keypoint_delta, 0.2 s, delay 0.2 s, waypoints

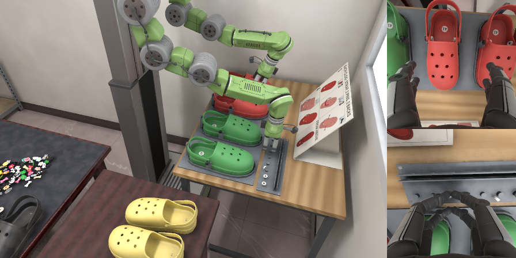R 300 869 862, -1 100 0, -34 0 -94, 0, tips 18 -10 146, 18 7 146, -18 6 146, -18 -7 146. L 277 758 1170, -31 94 14, 32 -4 95, 126, tips 19 75 146, 18 -76 146, -18 -76 145, -18 76 145. Base. Camera 898, -2 66 75, 100 3 0

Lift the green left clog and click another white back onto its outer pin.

R500506501498500496501500504t500504498i500495498m500497499r500503499 L501500500499501499499500499t500501499i500500499m500500500r500500500 B500500500
